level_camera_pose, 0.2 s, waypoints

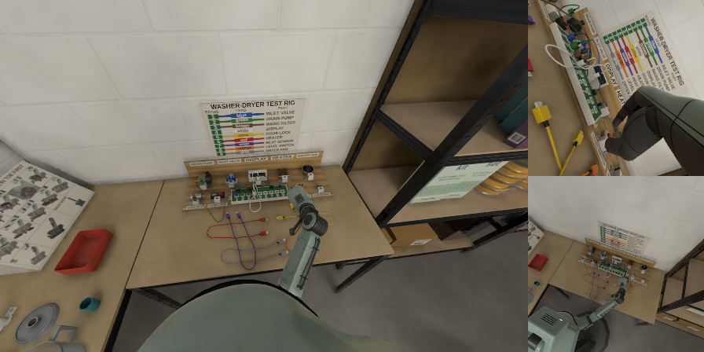R 164 712 538, 25 77 58, -50 -41 76, 14, tips 19 32 149, 21 80 150, 8 53 90, -13 48 80. Base. Head -17 46. Camera 1627, 0 72 70, 100 0 0
R541678385525577558450459576014t500500500i500500500m500500500r500500500 B500500500 E500500

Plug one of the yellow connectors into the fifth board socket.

R541678384520574564429466562015i500501500m500500499
